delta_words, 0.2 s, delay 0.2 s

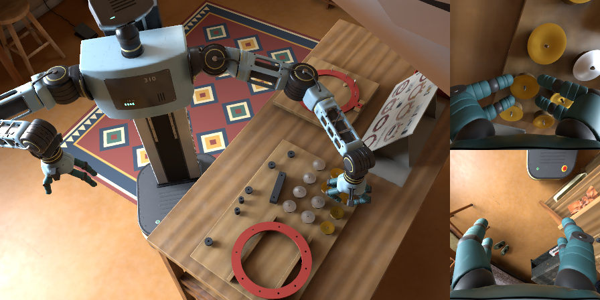R -529 1032 650, 0 100 0, 99 0 15, 112, tips 19 -66 131, 19 66 131, -19 66 131, -19 -66 131. L 303 1234 672, 0 100 0, -97 0 24, 30, tips 19 23 109, 19 -23 109, -19 -23 109, -19 23 109. Base. Camera 1248, -6 81 58, 100 7 0

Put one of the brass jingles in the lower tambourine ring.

R right 0t500500500r500500500 L down 1 tipaway 0 close 8t500496500i500503499m500503499r500497500 B500500500
